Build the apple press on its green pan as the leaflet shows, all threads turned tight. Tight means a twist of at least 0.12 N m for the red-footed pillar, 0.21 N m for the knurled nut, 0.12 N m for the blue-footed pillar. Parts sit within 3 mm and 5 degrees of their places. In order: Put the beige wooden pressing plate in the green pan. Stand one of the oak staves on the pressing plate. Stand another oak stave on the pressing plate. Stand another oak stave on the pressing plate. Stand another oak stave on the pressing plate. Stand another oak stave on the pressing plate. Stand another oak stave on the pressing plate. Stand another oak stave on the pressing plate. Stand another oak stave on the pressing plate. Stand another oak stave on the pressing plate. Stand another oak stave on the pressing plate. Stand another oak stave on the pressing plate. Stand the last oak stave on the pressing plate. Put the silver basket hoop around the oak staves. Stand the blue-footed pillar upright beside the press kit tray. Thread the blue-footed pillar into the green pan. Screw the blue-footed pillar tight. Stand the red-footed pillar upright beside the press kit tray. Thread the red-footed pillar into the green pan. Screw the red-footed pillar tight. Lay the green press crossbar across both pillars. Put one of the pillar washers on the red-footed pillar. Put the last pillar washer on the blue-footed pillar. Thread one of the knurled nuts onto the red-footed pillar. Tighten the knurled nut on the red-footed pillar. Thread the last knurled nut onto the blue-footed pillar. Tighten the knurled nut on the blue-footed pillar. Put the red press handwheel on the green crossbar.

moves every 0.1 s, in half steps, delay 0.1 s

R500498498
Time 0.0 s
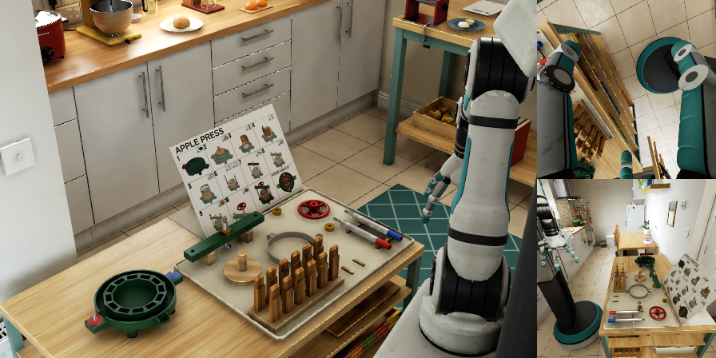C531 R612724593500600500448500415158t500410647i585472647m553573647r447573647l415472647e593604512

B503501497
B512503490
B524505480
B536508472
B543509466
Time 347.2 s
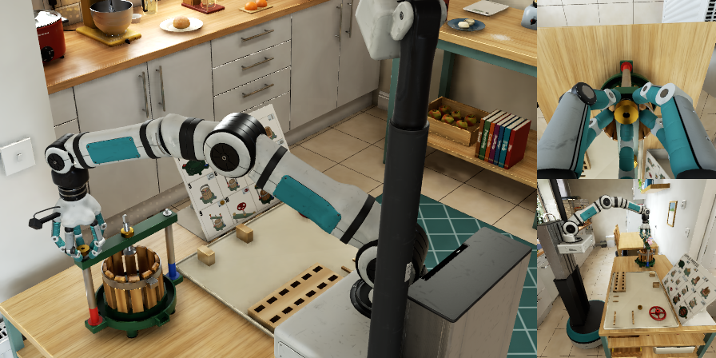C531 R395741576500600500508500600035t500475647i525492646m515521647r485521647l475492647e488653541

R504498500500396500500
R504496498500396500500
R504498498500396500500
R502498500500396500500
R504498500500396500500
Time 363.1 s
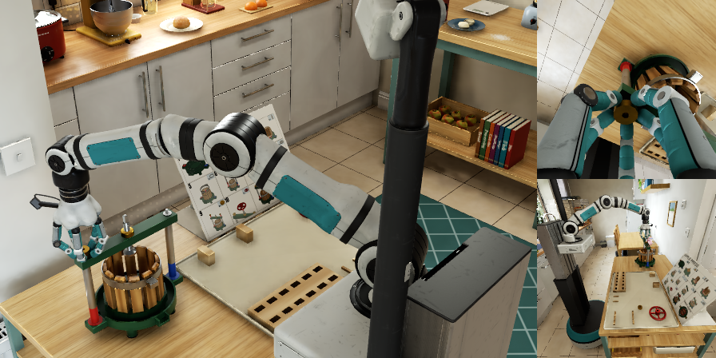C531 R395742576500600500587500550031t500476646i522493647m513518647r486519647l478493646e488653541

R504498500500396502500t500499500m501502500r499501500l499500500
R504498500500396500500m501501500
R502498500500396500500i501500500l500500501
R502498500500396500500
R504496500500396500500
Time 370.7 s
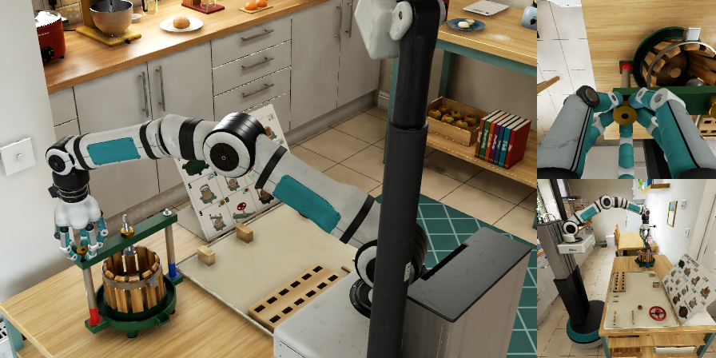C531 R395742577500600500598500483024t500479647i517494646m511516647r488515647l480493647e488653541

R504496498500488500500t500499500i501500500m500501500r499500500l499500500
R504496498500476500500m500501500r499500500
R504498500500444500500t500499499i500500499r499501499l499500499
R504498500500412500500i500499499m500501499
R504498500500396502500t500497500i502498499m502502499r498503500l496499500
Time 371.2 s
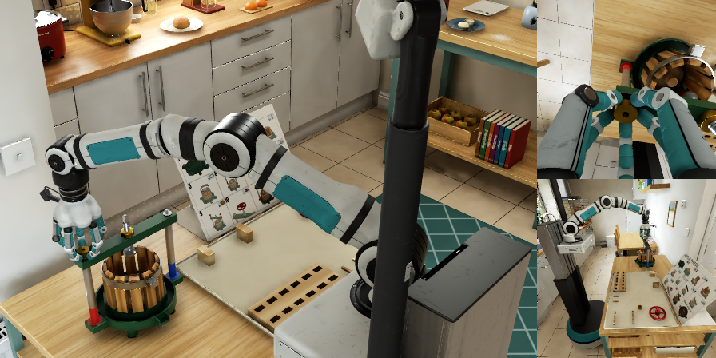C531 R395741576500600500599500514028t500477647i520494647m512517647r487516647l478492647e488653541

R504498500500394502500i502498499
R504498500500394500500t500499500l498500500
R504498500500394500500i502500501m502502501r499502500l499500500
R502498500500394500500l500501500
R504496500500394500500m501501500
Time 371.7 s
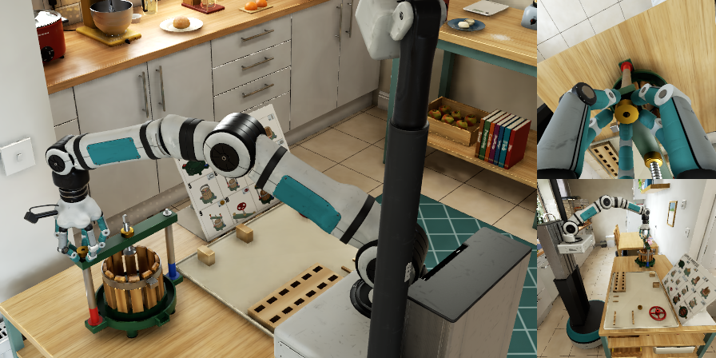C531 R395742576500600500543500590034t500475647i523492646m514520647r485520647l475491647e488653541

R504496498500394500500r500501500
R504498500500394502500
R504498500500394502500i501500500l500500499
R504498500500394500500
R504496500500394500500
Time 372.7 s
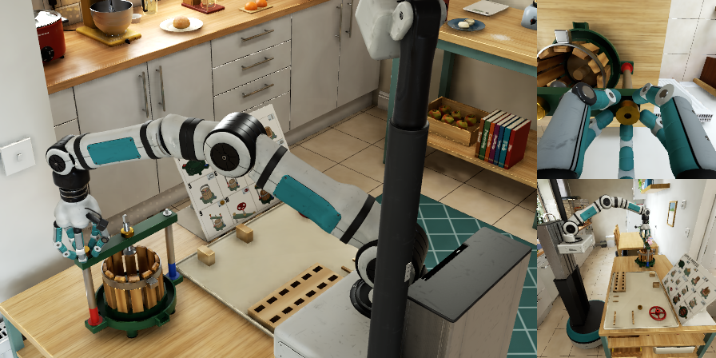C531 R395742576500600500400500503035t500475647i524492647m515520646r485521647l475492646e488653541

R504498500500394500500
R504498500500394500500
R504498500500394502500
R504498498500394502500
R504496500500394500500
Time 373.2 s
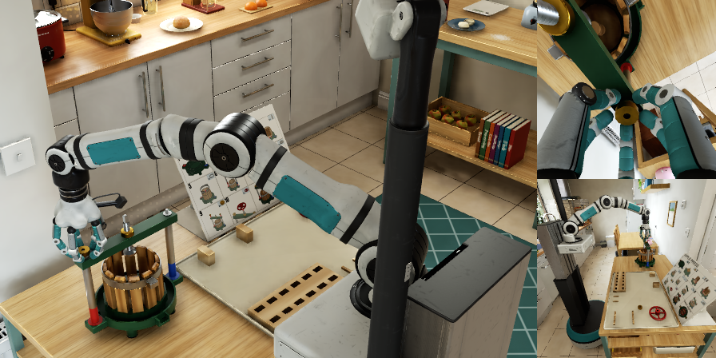C531 R395742577500600500443500418035t500475647i524492647m515520646r485521647l475492646e488653541

R504496500502394500500
R504498500500394500500
R504498498500394500500
R504498500500396500500
R504496500500426502500
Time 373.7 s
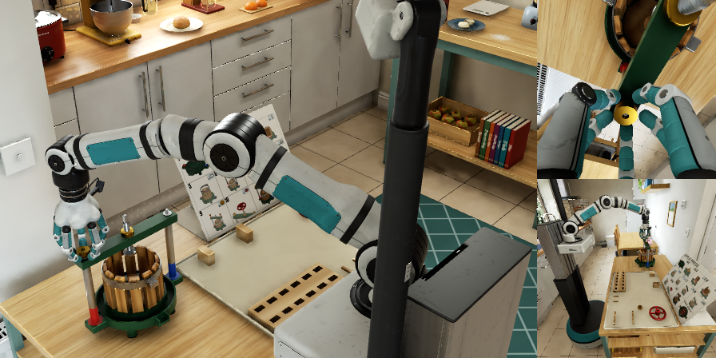C531 R395742576500600500538500407035t500475647i524492647m515520646r485521647l475492646e488653541

R504498500500468502500
hold
R504498500500500500500
Rt500501500i499500500r501499500
R504496498500502500500t500504500i496501500m498497500r503496500l503501500
R504496498500504500500t500505500i495501500m497496500r504495500l504501500
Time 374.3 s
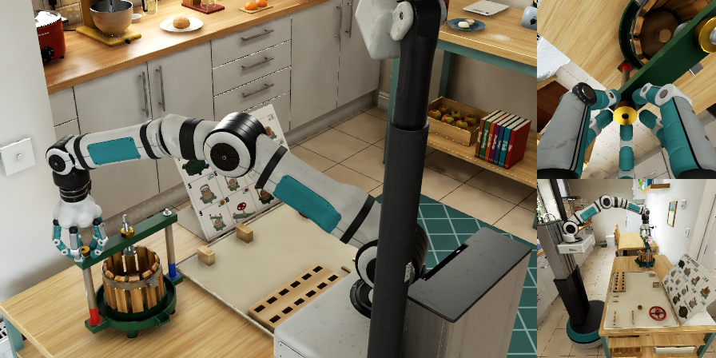C531 R395742577500600500558500419034t500475647i524492647m515520646r485520647l475492646e488653541

R502498500500506500500t500505500i495502500r504495500l504502500
R502498500500510500500t500500499i495502500m497496500r504495499l504502500
R504498500500518500500t500499499i495502500m500499500r500499499l504502500
R504498500500526500500t500502499i498501499m499499499r502497498l501500499
R504498500500552500500t500510496i488504493m493490494r508488493l511503494
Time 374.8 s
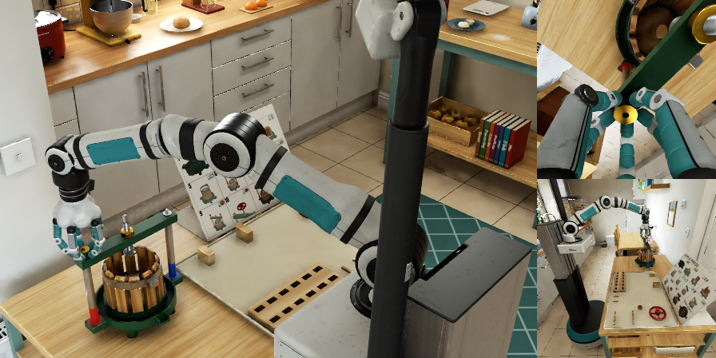C531 R395741576500600500549500413027t500477646i519494648m513517647r488518648l479494647e488653541

R504498500500582500500t500517492i479507486m487482487r514479486l521506487
R504498500500600500500t500519489i474509482m484478483r516475481l526508483
R504496500500604500500i475510483m484480484l525507484
R504496500500604500500t500518490i476510483r514474482
R504496500500604500500i476511483l525505485
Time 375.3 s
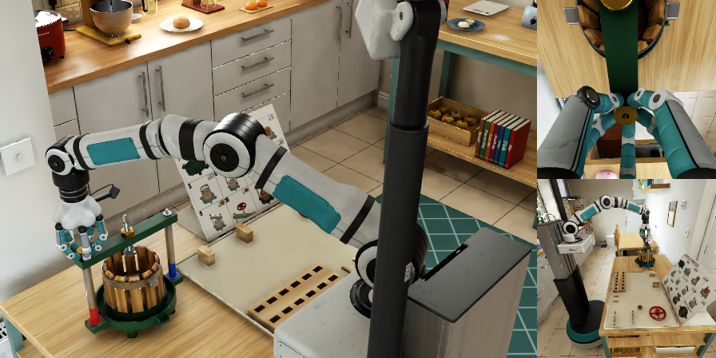C531 R395742576500600500471500404022t500481646i516493646m511514646r491517647l480495646e488653541

R504496500500604500500r513474482
R504496502500604500500
R504496502500604500500
R504496502500604500500
R506496503500604500500
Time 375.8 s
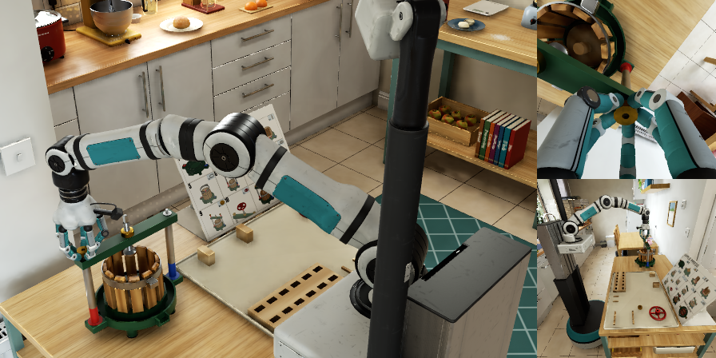C531 R395742576500600500405500470022t500481646i516493646m511515646r491517647l481495646e488653541

R506496503500604500500i477512484r512473482
R506496503500606500500
R506496503500606500500
R506496503500604500500
R506496503500604500500
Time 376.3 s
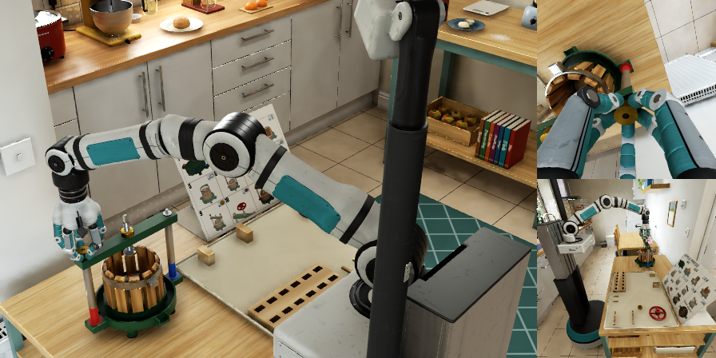C531 R395742576500600500422500562022t500481646i517494646m511515646r491517647l481495646e488653541

R508496503500604500500
R508496503500604500500
R508496501500604500500
R508496501500604500500t500519489i477513483r511472481l524504485
R506496501500606500500
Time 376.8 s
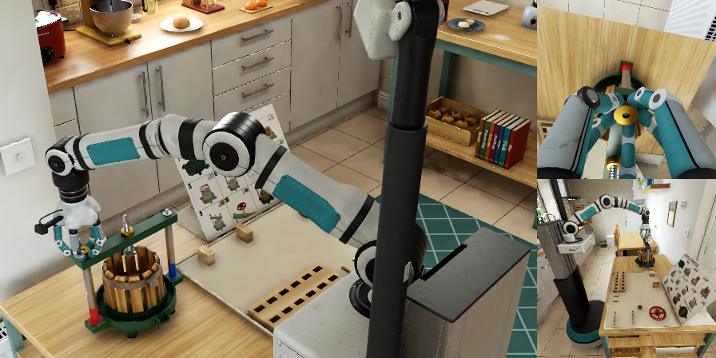C531 R395742576499600500507500600022t500481646i517492646m513514646r492517646l481496645e488652541

R506496501500606500500i478515483m482483484r509472481
R506496501500598500500i479517484m481484485r508471482l525501486
R506496501500588500500i480520484m480486485r505470482l525498486
R506496501500572500500i480522484m479487486r504469482l526496486
R506496501500554500500i481523484m478488486r502468482l526494486
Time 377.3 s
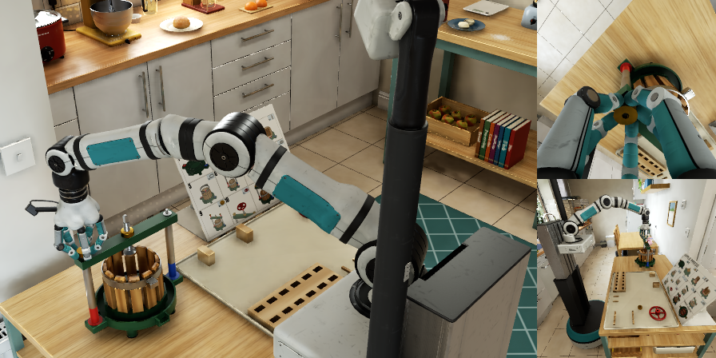C531 R395742577500600500581500559022t500481646i515488646m515510645r496518646l480499645e488653541

R506496499500534500500i482525484l527492486
R506496499500516500500i482526483m477489486r500467481l527491485
Rt501519489i482527483m477490486r500466481l527490485
Rt501519489l528489485
Rt501518490i481522484m480488487r503469482l526492486
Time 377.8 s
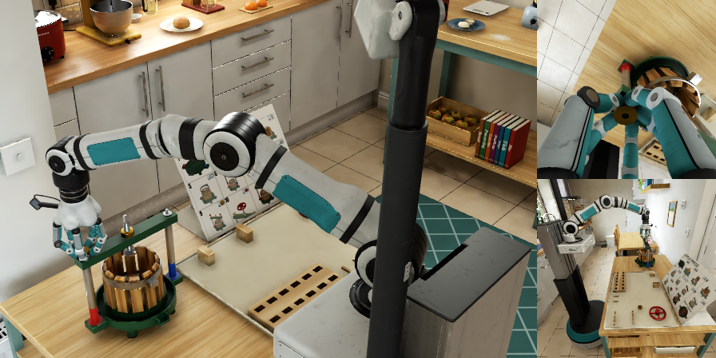C531 R395742577500600500590500543022t500481646i515488646m514510645r496518646l480499645e488653541

Rt500508496i491510494m492494495r501485493l511499495
Rt500499500i500501500m500499500r500500501l500501500
Ri501501500m500501500r499500500l499500500
Ri501501500r498500500
Rt500500499m499501499r498500499l499499499
Rt500499499i502502499m500502499r498501499l498498499
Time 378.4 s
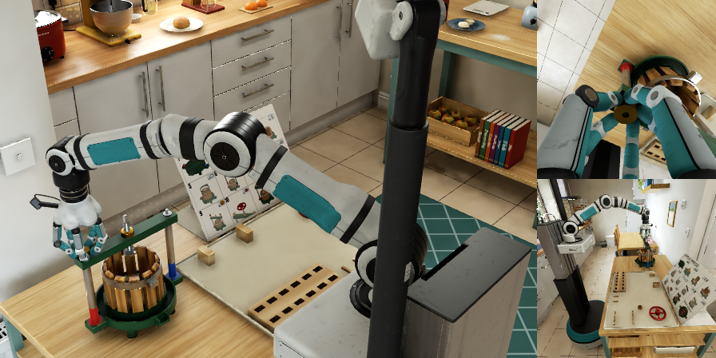C531 R395742576500600500591500542026t500478647i516486647m516511646r496520646l478500646e488653541

Rt500497499i503501499m501504499r497502499l497498500
Ri503501500r497502500
Ri503501499m501502500r498501500l499500500
Rt500501501i501501500m500500501r500501501
Rm500501501r499500500l501499500
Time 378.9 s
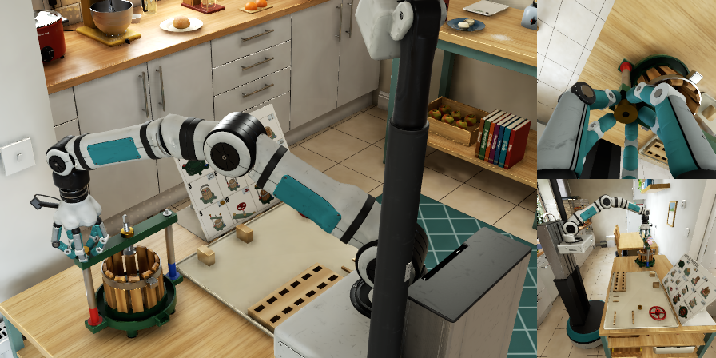C531 R395742576500600500591500541032t500475646i520487645m517515645r492522645l476498645e488653541

Rt500500501i502502501m499503501r496500501l500497501
Rt500499500i503503501m498504501r494499501l500496501
Ri503503501m498504501r495499501l500496501
Rt500499500i502502500m499503501r497499500
R504486500t500496500i505501500m502505501r496502500l496497501
R504470500i504500500
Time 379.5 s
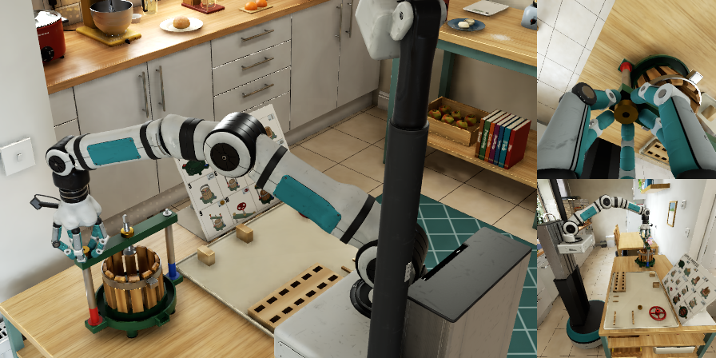C531 R395742576500600500591500541034t500475646i523491647m515519646r487521647l476493646e488653541

R510448505500498500500
R521434512500494500500
R547434532500484500500
R579448556500472500500
R600462569498464500500
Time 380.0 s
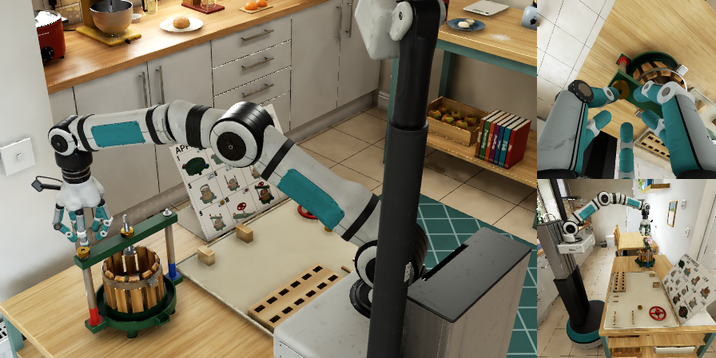C531 R399729580500600500589500546042t500471646i527491647m517523647r483523647l472491647e493646541

R609472576498460500500
R609482578500460500500
R609488576502462498500
R609494576500462498500
R609496578500462500500
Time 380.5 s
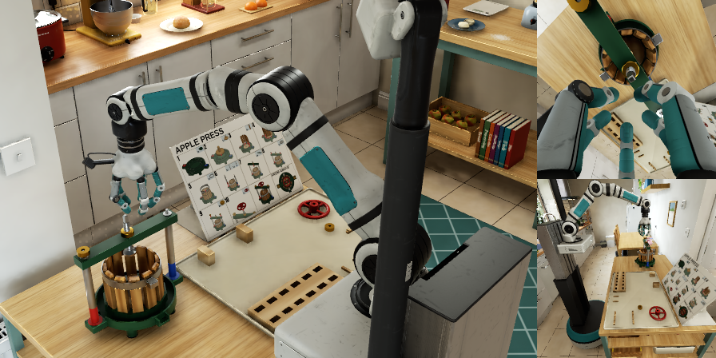C531 R427723600499600500567500574042t500471646i527491647m517523647r483523647l472491647e510631546

R611500579500462500500
R611504577500464498500
R609508576500464498500
R609510578502464500500
R609512578502466500500
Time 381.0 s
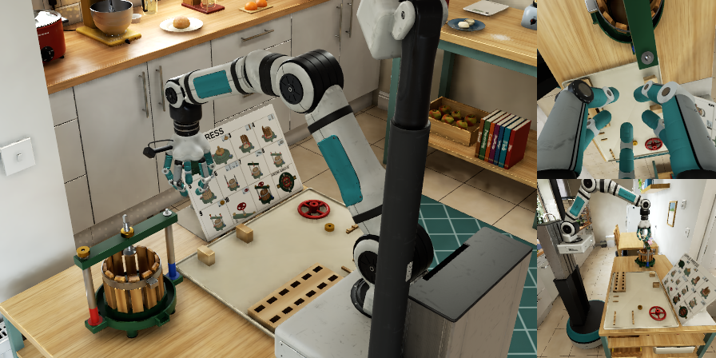C531 R456724621500600499537501593042t500471646i527491647m517523647r483523647l472491647e523625552

R609516576500466498500
R609520576500464498500
R607524576500464500500
R608528574502466500500
R606530574502466500500
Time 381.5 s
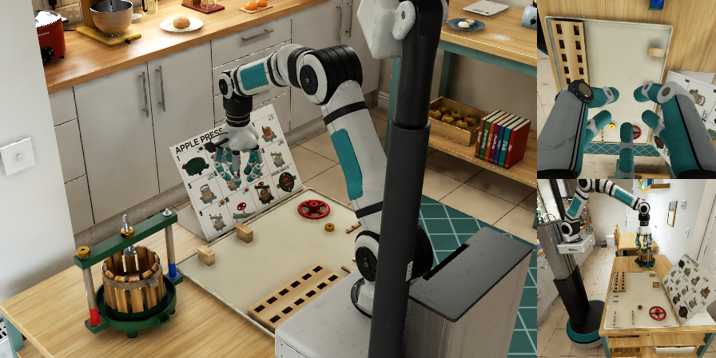C531 R485729642499600499505501600042t500471646i527491647m517523647r483523647l472491647e533626561

R604536574502466498500
R604540574502466498500
R602546572500466500500
R600552569500466500500
R596560567502466498500
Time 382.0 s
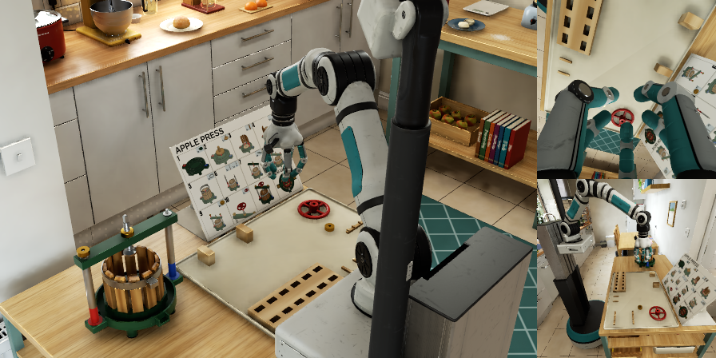C531 R513740662499600499473501596042t500471646i527491647m517523647r483523647l472491647e541634574

R592566565502466498500
R585576558502468500500
R579586554502470500500
R568598546502474500500
R557608539502478500500
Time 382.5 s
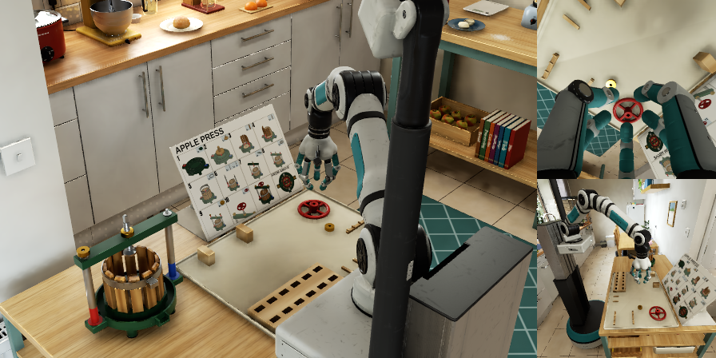C531 R538759680500600499446500584042t500471646i527491647m517523647r483523647l472491647e550652589

R542610528502484498500
R527606517502490498500
R509584507502494500500
R502558500
R500528498
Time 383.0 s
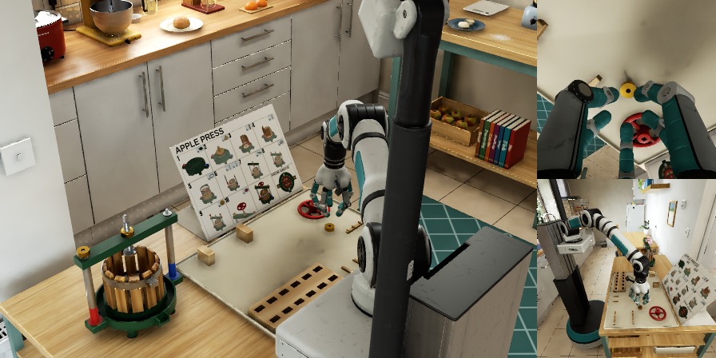C531 R548788687500600499434501576042t500471646i527491647m517523647r483523647l472491647e554675599

R498510496
R498498498
hold
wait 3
R496498496
hold
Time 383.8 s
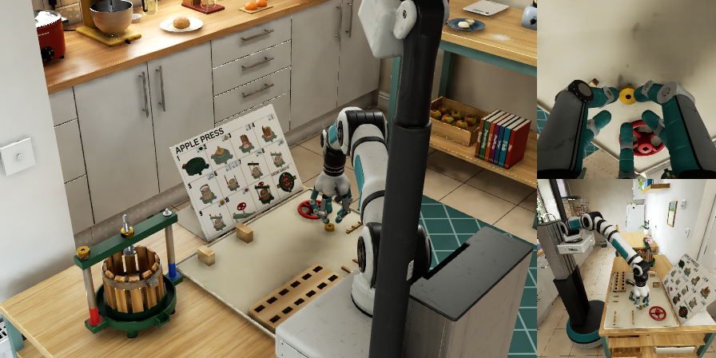C531 R548792687500600500434500575042t500471646i527491647m517523647r483523647l472491647e554677599

hold
hold
R498518496
R499538494
R499546494
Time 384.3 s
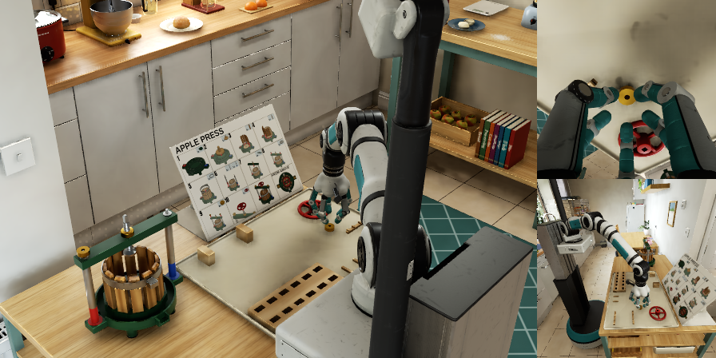C531 R547793687500600500434500575042t500471646i527491647m517523647r483523647l472491647e554678599

R500540498
R500524498
hold
hold
Rt500501500i498501500m498498500r501498500l502501500
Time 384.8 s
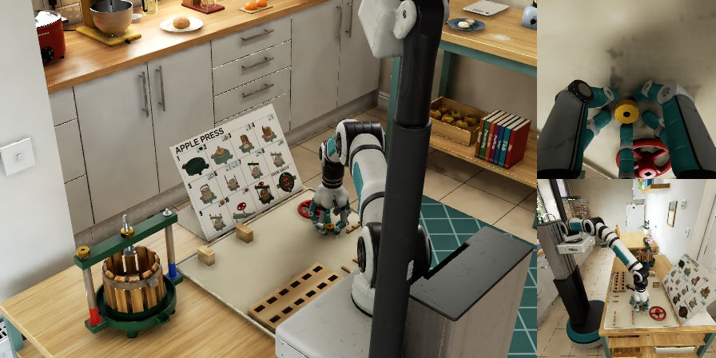C531 R547802687500600500434500575042t500471646i527491647m517523647r483523647l473491647e554685600

Rt500505500i495502500m496495500r503496500l505502500
Rr503496500l505502500
Rt500505500i495502500m496495500r503496500l506502500
Rt500505500i495502500m496495500r503496500l506502500
Rt500505500i495502500m496495500r503496500l506502500
R500498496t500499500i495502500m499499499r503495500l506502500
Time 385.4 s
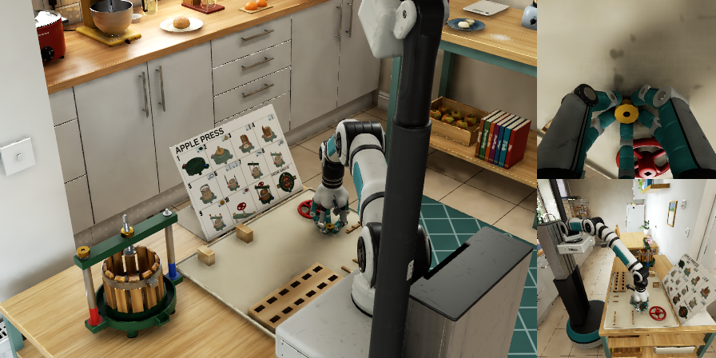C531 R547802687500600500434500575029t500478647i521493647m513517647r487518647l479493647e554685600

Rt500502499i498501499m498497498r501498499l503501499
Rt500510495i488504493m491487492r507490493l513504492
Rt500518491i477507485m485479485r514481485l523507484
R498496496t500521488i471509480m481474479r517476480l530510479
R498482496m482474479l528510480
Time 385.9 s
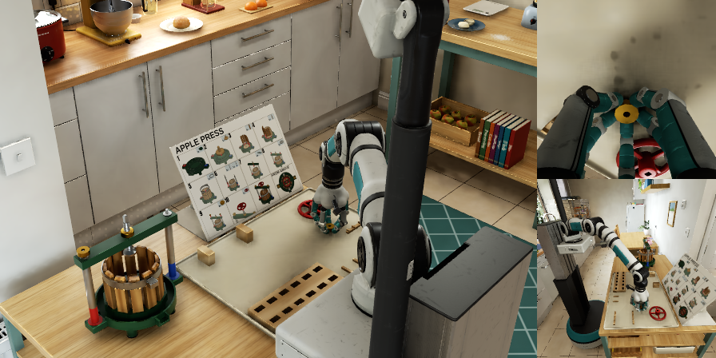C531 R547802687500600500434500575024t500480646i519494647m511516647r489516646l482494647e554685600

R498464498r516477482
R493444493500496500500
R483428486500490500500m483474479r515478483l527511481
R460410474500478500500
R439398462500466500500
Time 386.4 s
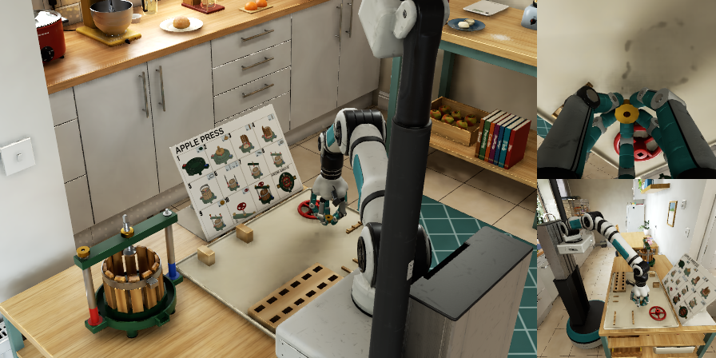C531 R545792685500600500432500573022t500480646i519494646m510516647r490515645l483493646e553675599

R424398451500458500500
R415406444500452500500
R407416439500446500500t500521488m484473479l526512481
R403422439498444500500
R399428436498442500500
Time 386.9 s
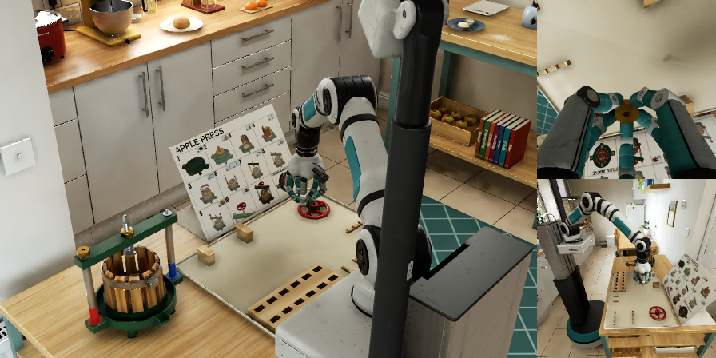C531 R525767673500600501409499540022t500480646i519494646m510516647r490515645l483494646e544650587

R397430436500440500500
R398434434500438500500
R396438434498438500500
R394444434498436500500
R394446432498436500500
